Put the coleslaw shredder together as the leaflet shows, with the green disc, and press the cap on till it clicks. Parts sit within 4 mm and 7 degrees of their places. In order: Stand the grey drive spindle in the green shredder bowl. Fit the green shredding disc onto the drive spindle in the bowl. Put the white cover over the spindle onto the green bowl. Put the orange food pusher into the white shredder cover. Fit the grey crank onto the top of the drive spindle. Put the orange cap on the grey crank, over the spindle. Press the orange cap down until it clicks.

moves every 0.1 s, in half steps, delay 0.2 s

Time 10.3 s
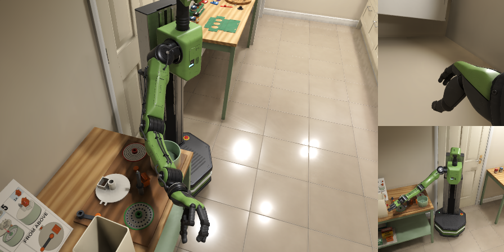C544 R506693335499527404567429479053t515513624i524581626m506581625r490540566e463702454

hold
hold
hold
R478508512489492508500
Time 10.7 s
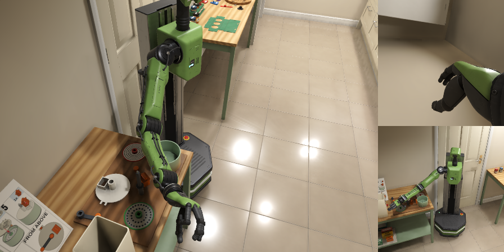C544 R504694335500525403569430482053t515513624i524581626m506581625r490540566e461702454

R456514526479484516500
R447516534475480519500
R454514539477478518500
R461514544477476520500
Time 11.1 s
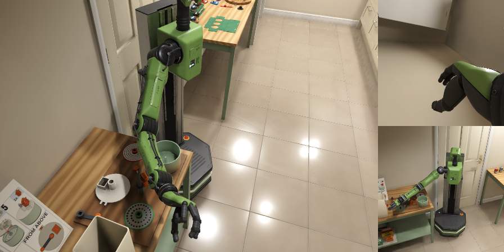C544 R500695338504518402573433491053t515513624i524581626m506581625r490540566e455703456

R466512547479474520500
R468512549483474519500
R471514550485472519500
R473514554485470519500
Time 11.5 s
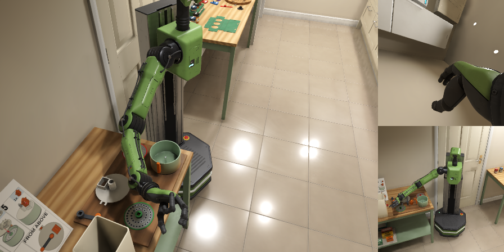C544 R492697347520503402582444515053t515513624i524581626m506581625r490540566e441702459

R474514556488470521500
R474514558489470520500
R476514559491468520500
R476514559493468520500
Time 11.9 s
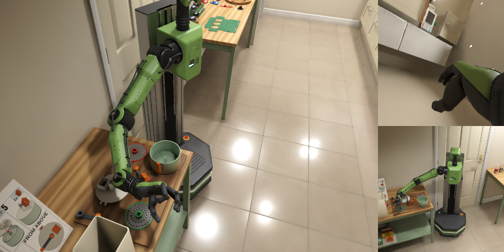C544 R487700358540497408583459538053t515513624i524581626m506581625r490540566e430697462

R477514561495468519500
R475514562497468519500
R473514562499468518500
R473514562499468518500
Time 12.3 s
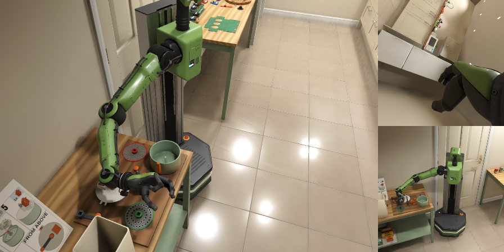C544 R482704372561500421577474559053t515513624i524581626m506581625r490540566e422691463

R471512564501466518500
R469510563503466518500
R467508561503466518500
R463506562503466518500
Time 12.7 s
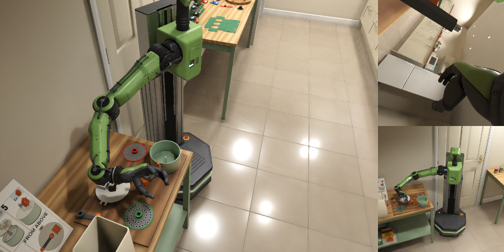C544 R477707386578509438563484576053t515513624i524581626m506581625r490540566e417683464

R460506560505466517500
R456504559505466517500
R449504556505468517500
R444506549501472514500
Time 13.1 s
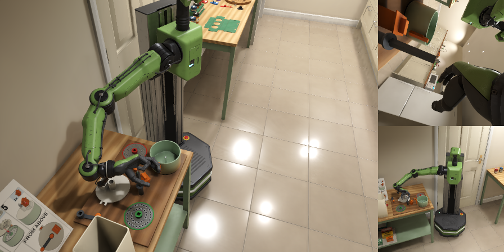C544 R469709400589521459544488589053t515513624i524581626m506581625r490540566e415675463

R442508537496478511500
R453510521493488507500
R467510506491496504500
R482508501492500501500
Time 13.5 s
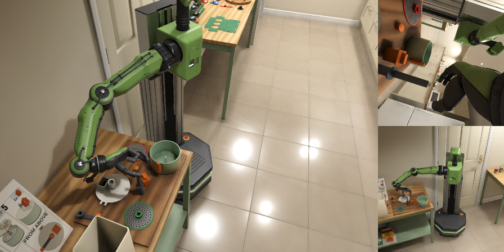C544 R457711411592531478526491596053t515513624i524581626m506581625r490540566e416669462

hold
R500500500
hold
hold
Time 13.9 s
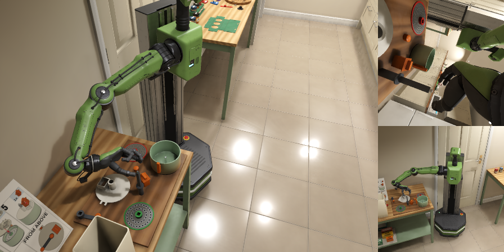C544 R453713412592532478525496597053t515513624i524581626m506581625r490540566e416669462

hold
R502526502498504502500t500505500i500495500m500495500
R503550504495508505500
R501548504496508503500t500505500i500495500m500495500
R500534502496506503500t500504500i500495500m500495500
R500518500498504502500t500504500i500495500m500495500
